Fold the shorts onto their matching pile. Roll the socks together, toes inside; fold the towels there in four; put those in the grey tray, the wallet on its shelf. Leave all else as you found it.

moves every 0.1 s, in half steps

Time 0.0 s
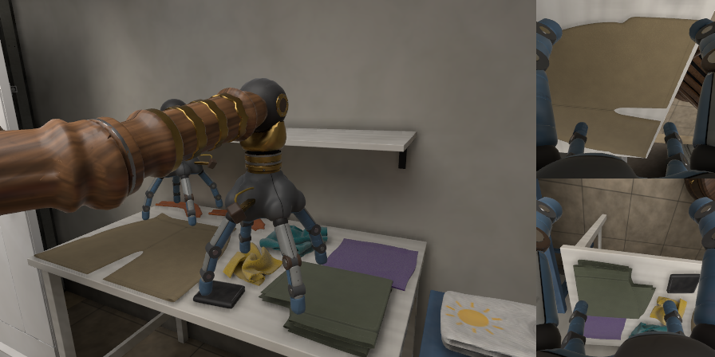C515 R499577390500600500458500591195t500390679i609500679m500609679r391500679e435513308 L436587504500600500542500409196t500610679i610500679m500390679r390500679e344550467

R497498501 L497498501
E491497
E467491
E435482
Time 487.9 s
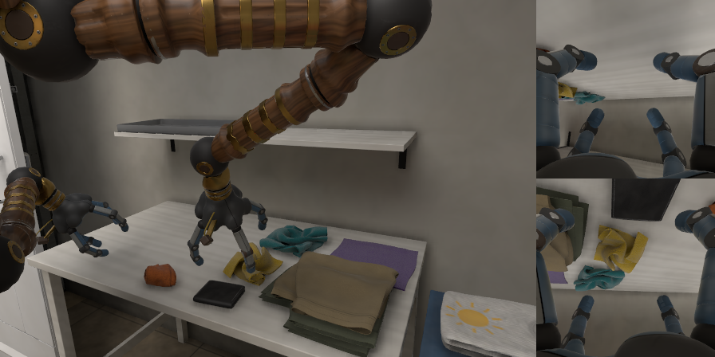C515 R476595462505588547445463575163t500406679i591500679m500589679r411500679e543476379 L374609511555575538416549524101t500559679i560500679m500438679r439500679e376571390

R530486471506478494500t500507500i490500500m500489500r511500500 L553476492498500505500t500488500i488500500m500513500r512500500e512482476
R530486471506478494500t500508500i489500500m500489500r511500500 L553480492499498507500t500487500i488500500m500513500r513500500e515480472
R530486471506478494500t500508500i489500500m500489500r511500500 L555484489499498507500t500487500i488500500m500513500r513500500e530470475
R531486472505478497500t500509500i489500500m500488500r511500500 L557488488499498507500t500487500i488500500m500513500r513500500e535466477
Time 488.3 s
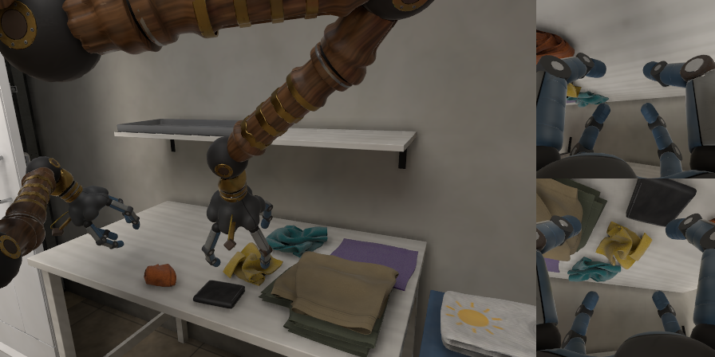C515 R483593455501586552431463562140t500416679i578500679m500576679r424500679e542465367 L387605510550578537414545523070t500543679i546500679m500454679r454500679e380566385

R532488474506480499500t500509500i489500500m500489500r511500500 L557494488498496505500t500494500i488500500m500513500r512500500e534464475
R531490477507482501500t500509500i490500500m500495500r505500500 L555498489497496504500t500495500i494500500m500507500r506500500e541456476
R531492477507484501500t500509500i495500500m500496500r505500500 L554498487497494504500i495500500m500505500r505500500e537454476
R531492477508486502500t500509500i497500500 L558498485496494505500t500494498i494500497m500507497r507500497e541450474
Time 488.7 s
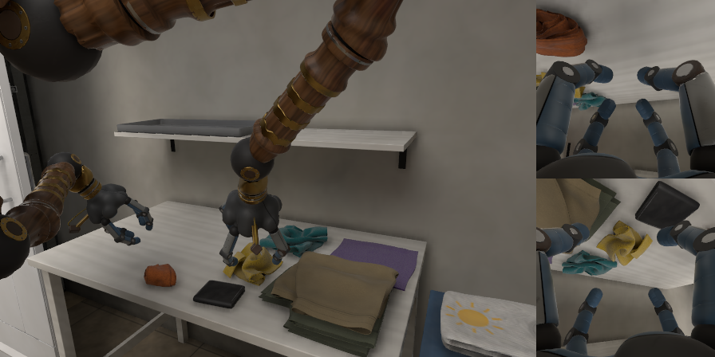C515 R491591450493583555423460550120t500427679i566500679m500567679r433500679e539457355 L400604507546581537411542519051t500535679i536500679m500465680r464500679e388558380

R529492478508486502500t500500499i497500499m500496499r504500499 L557498483496494505500t500499500i498500500m500502500r502500500e544446477
R529492478508486502500t500504499i490500499m500491499r510500499 L555498484496494505500e535450477
R529492478508486502500t500504500i499500500m500501500r500500499 L555498484496492505500m500498501r498500501e524458476
R527492479507486501500t500507499i495500499m500495499r505500499 L555498484496492505500e533446478
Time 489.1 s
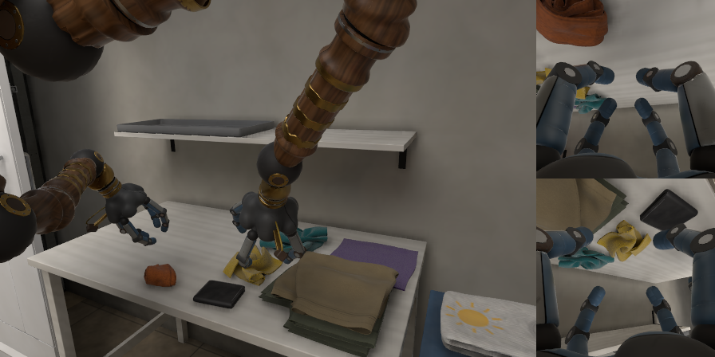C515 R497589446486580559420456540109t500432679i561500679m500561678r440500678e536454343 L411604504542583536409540514047t500533679i534500679m500467679r467500679e396547376

R526492481507486501500t500502500i504500500m500504500r495500500 L555498484497494504500e540438481
R525494482508486502500 L555498484497494504500e532446483
R525494482508486502500m500504501r496500501 L557498483497494506500e511472483
R524494485507486501500 L557498483497494506500
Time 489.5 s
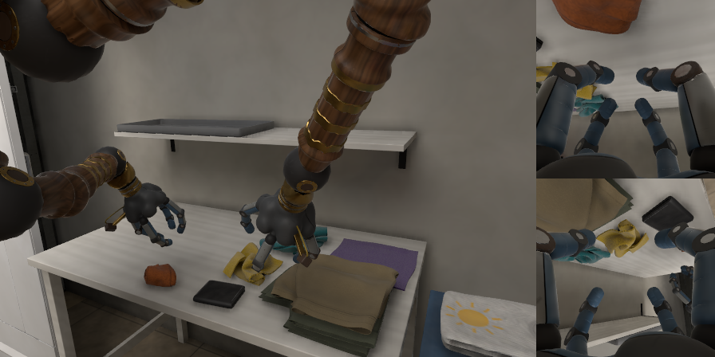C515 R503588442477575562416453527109t500435679i564500679m500564679r436500678e533453334 L425604501536586535407536507047t500533679i534500679m500466679r466500679e402537372

R520494487507486501500 L555498484497494504500
R518496488508486502500 L556498486495494503500e499494494
R520496487508486502500 L556498486496492505500e492508498
R518494488506486503500 L556500486496494505500e487520500
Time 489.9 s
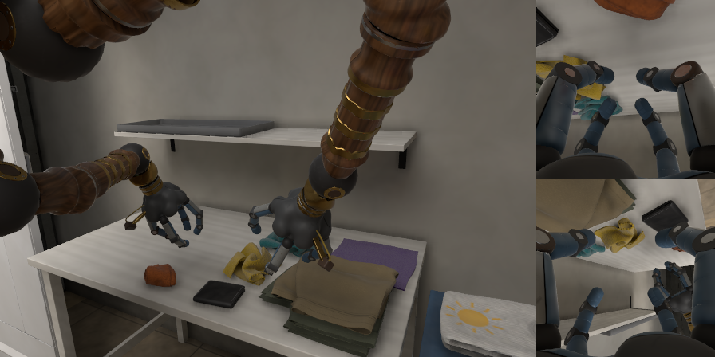C515 R508587439470572563414451515110t500435679i564500679m500565679r435500679e531456329 L438604497531589534405533501048t500533679i534500679m500466679r466500679e402535371

R515494490505490502500 L557500488496494502500e480534509
R511496492504492503500e496518484 L556502491496494502500e476544515
R511496492504492503500 L554506492496496502500e476550524
R511496492503492501500 L554510492498496501500e477550530
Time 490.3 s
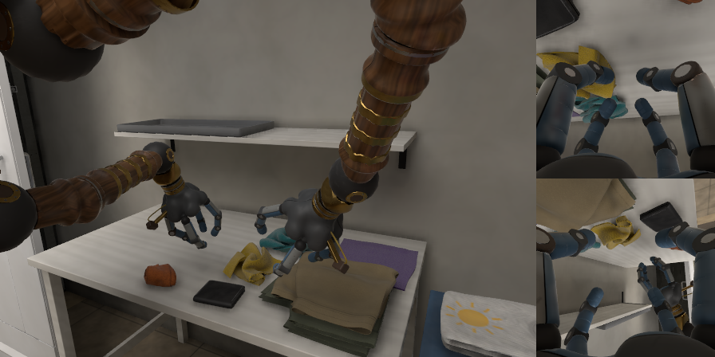C515 R511586437464569563415449508110t500435679i564500679m500565679r435500679e530458325 L450605496527590533405530496048t500533679i534500679m500466679r466500679e397544374

R511496494503492501500 L555512493498496501500e483544532
R511496494504492503500 L554516492496496502500e503518528
R510496493504492503500 L553520492496496500500
R508498494505490502500 L552522491496496500500e517498520
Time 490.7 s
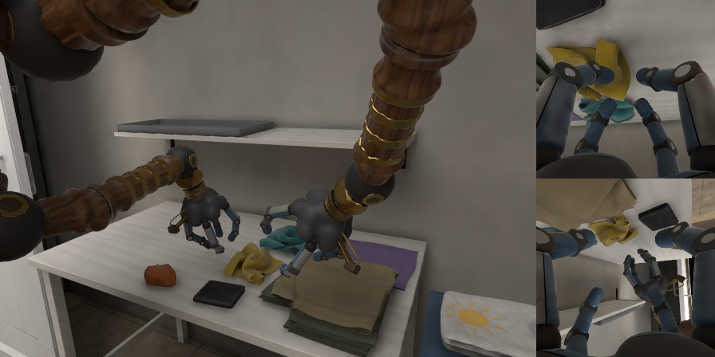C515 R514585436459567562415447500110t500435679i564500679m500565679r435500679e530460324 L464609494524592532404528492048t500533679i534500679m500466679r466500679e398548380

R506498494505488502500 L545528487496496502500e502518529
R506498494504490503500 L535534488498496501500e497520524
L522538491e498512513
R500498500500498500500 L510534493e498508508
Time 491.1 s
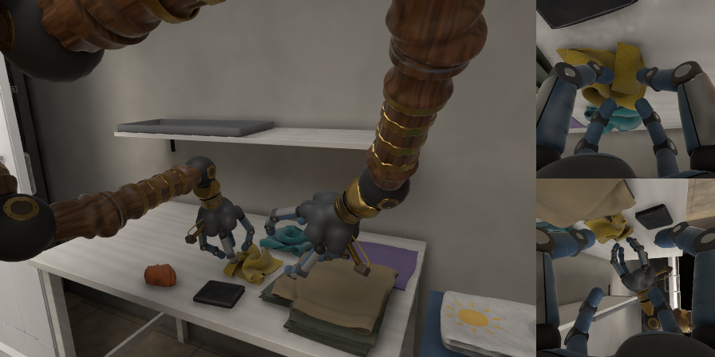C515 R516586435453564561416446493110t500435679i564500679m500565679r435500679e530463324 L472616492521593531404526488048t500533679i534500679m500466679r466500679e398552384

R498496501500498500500 L503524494499500498500e497506506
R497498499 L500516496
hold
L497500499
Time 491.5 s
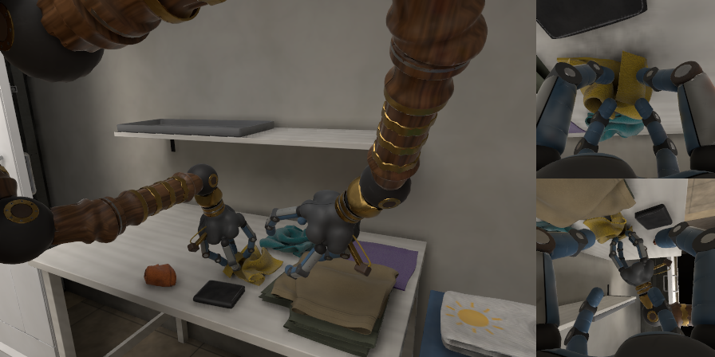C515 R516585435453564560416446492110t500435679i564500679m500565679r435500679e530463324 L473621491522593530404526488048t500533679i534500679m500466679r466500679e397553385

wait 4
L496498502
hold
hold
hold
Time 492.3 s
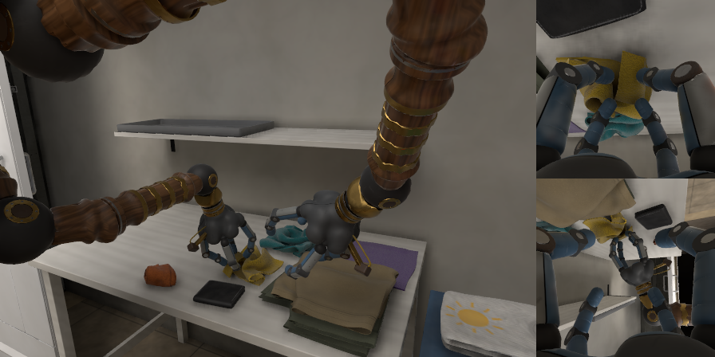C515 R516585435453564560416446492110t500435679i564500679m500565679r435500679e530463324 L473621491522593530404526488048t500533679i534500679m500466679r466500679e397553385

L497504499
L497510499
L496516502
L498520501
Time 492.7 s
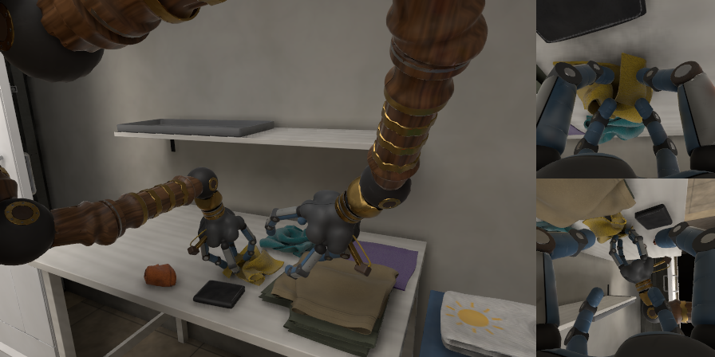C515 R516585435453564560416446492110t500435679i564500679m500565679r435500679e530463324 L473624491522593530404526488048t500533679i534500679m500466679r466500679e396554386

L497520499
L496516497
L497512499
L497508499
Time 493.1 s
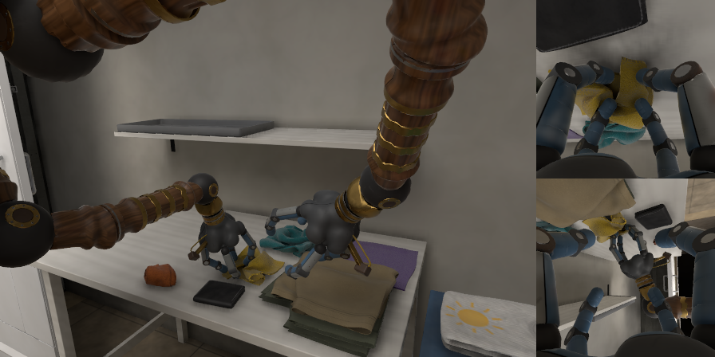C515 R516585435453564560416446492110t500435679i564500679m500565679r435500679e530463324 L473627491522593530404526488046t500532679i534500679m500466679r467500679e395555386

L497506499t500501500
L499504498
Lt500503501
hold
Lt500500501i497500500m500503500r503500500
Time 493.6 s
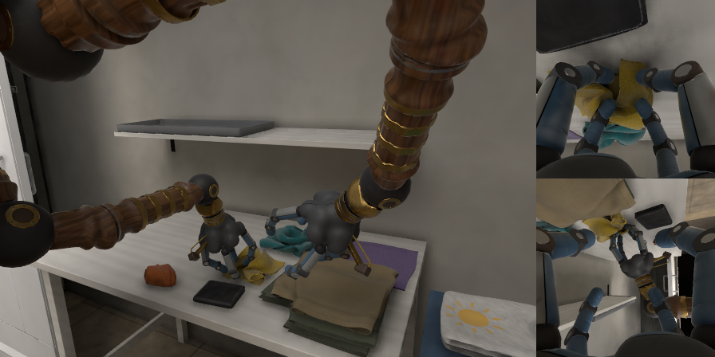C515 R516585435453564560416446492110t500435679i564500679m500565679r435500679e530463324 L473628491521593530404526488046t500532678i534500679m500467679r467500679e395555387

L496504497t500497501i495500500m500506500r505500500
L496508497501500497500i494500500r505500500
L495506496t500497501i494500500m500506500r506500500
L495506496t500498502i494500500m500506500r506500500
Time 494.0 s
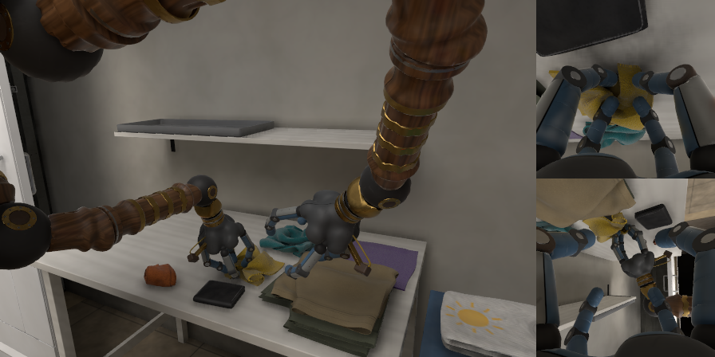C515 R516585435453564560416446492110t500435679i564500679m500565679r435500679e530463324 L473628491522592531404527488033t500525678i528500679m500473679r472500679e395556386

L495506496t500498502i494500500m500506500r506500500
Lt500498501i494500499m500506499r506500499
L494506497t500497501i493501499m500507499r507501499
L494506497t500497501i493501499m500506499r507501499
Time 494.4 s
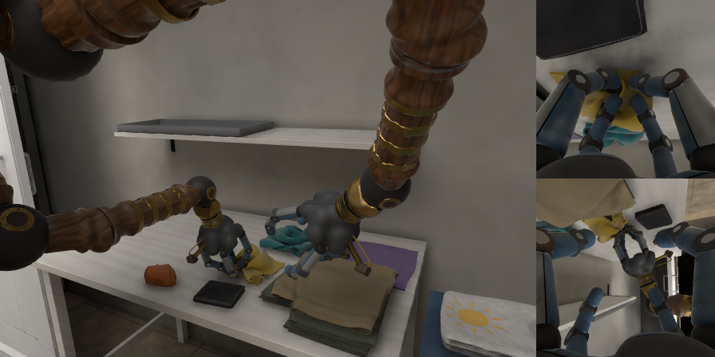C515 R516585435453564560416446492110t500435679i564500679m500565679r435500679e530463324 L472629490522592531404527488020t500519678i521500679m500480679r478499679e394556385

L495506496t500497501i494501500m500506500
L495506496t500497501i495500500m500506500r506501500
L495506496t500496501i495500500m500506499r502501499
L494506494t500496501i494500500m500508499
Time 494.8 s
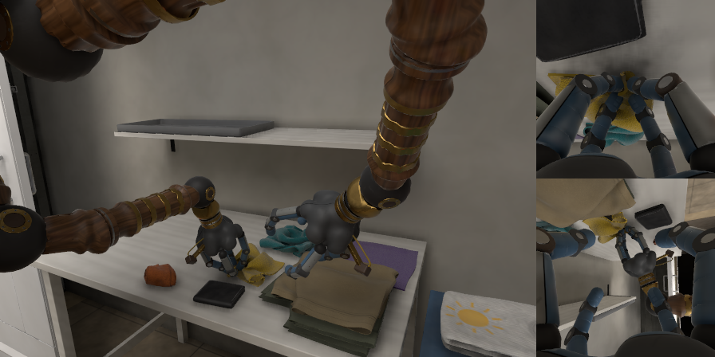C515 R516585435453564560416446492110t500435679i564500679m500565679r435500679e530463325 L472629490522592531404527488013t500515679i516499680m501482681r479499680e393556385

Lt500495500i494500499m499509498
L494508497t500494500i493501499m499504498
L494508497t500498499i496501498m499506497
L494508497t500493496i487502493m499515492r511501495
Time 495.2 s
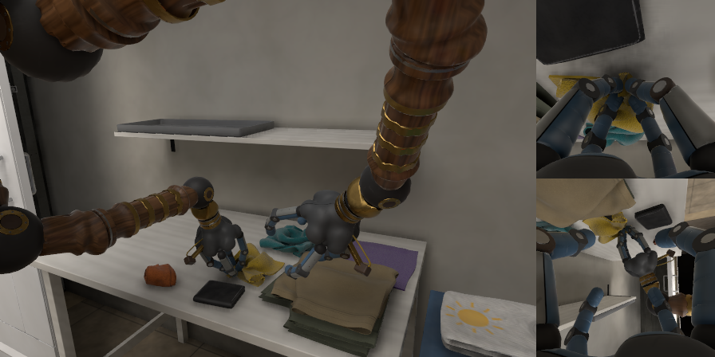C515 R516585435453564560416446492110t500435679i564500679m500565679r435500679e530463325 L471629489522592531404527488010t500512680i515497681m501482682r479499680e392556384

Lt500488492i479503487m499525487r520501490
Lt500483490i473502483m499530482r525501486
hold
L496506497
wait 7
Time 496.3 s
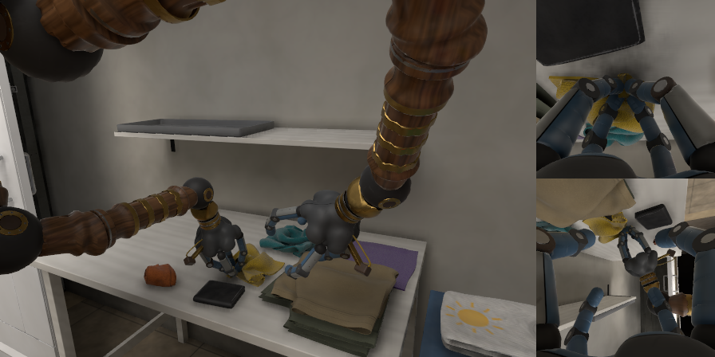C515 R516585435453564560416446492110t500435679i564500679m500565679r435500679e530463324 L471629489523592531404527488006t500511679i513498680m501486681r483499678e392557384

R497494499 L496504497
R497484499e500490500 L496492497e505484504
R497468499e501476502 L496476497e505466504
R497456499e501462502 L497460499e505456504
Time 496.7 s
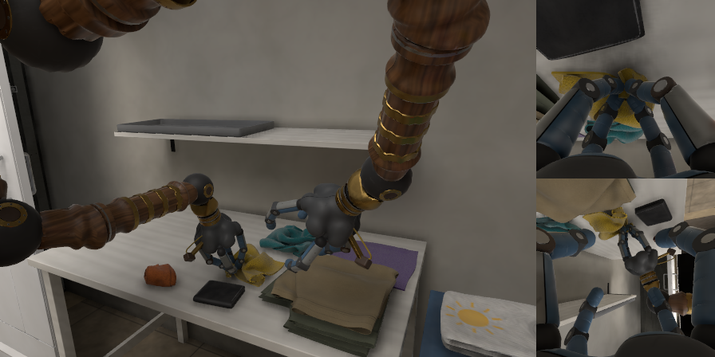C515 R516581435453564560416446492110t500435679i564500679m500565679r435500679e530459324 L471625489522592531404527488005t500511679i513498680m502486681r484500678e392553384

R497448499e500456500 L496448500e505454502
R496446500e499454498 L496444500e507454501
R497452499e500460500 L497452499e505456502
R497460499e503466501 L497460499e504458503
